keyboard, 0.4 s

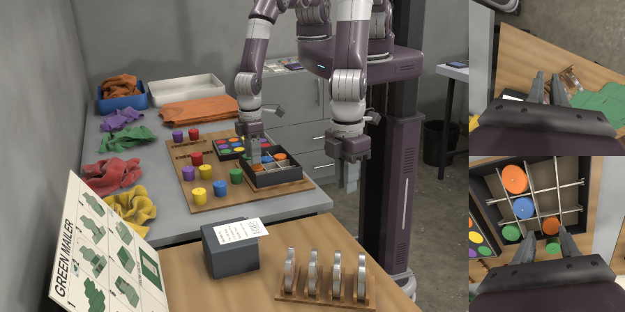R 13 552 1240, 0 100 0, 26 0 -97, 46. L 209 476 879, 1 100 -1, 45 -1 -89, 16. Base. Camera 634, -3 40 91, 100 8 0

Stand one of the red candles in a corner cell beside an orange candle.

R> a49 r8 w75
